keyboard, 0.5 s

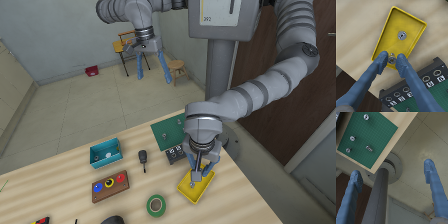R -99 324 559, 0 100 0, -91 0 41, 124. L 48 507 237, 0 100 0, -90 0 44, 16. Camera 564, -9 69 72, 99 12 0

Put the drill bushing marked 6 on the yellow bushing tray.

L> f20 z10
